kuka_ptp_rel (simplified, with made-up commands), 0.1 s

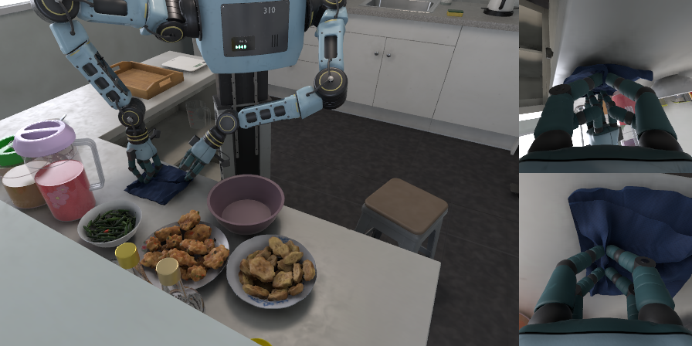R joints -36 117 -37 135 31 -27 31, 184 -380 17, 0 0 -100, 62 79 0, 0, tips 18 -8 131, 19 7 132, -19 6 132, -19 -9 132. L joints 54 -8 -110 86 -146 34 101, 229 -271 36, 0 -70 -71, 96 -20 21, 0, tips 18 5 129, 19 -9 129, -19 -13 105, -19 12 106. Torso joints 758. Camera 1120 -270 678, -77 21 -60, 27 96 -1

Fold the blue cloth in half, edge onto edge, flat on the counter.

R: GRIP(0.3)
L: PTP_REL {A1 -0.12, A2 0.62, A3 0.04, A4 0.77, A5 -0.45, A6 0.21, A7 0.15}
